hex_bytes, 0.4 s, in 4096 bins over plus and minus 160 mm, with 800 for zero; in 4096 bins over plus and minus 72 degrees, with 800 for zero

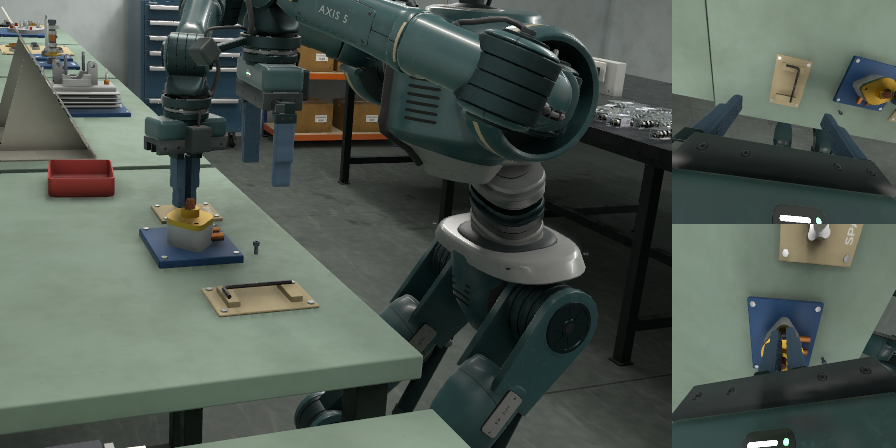R -201 350 1246, -1 100 0, 77 1 64, 9. L -69 237 1016, 0 100 0, -37 0 93, 110. Base. Camera 417, 2 29 96, 100 -7 0

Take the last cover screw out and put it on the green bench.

8017FF8007FA7EF2E2FED800800800800800800000800800800
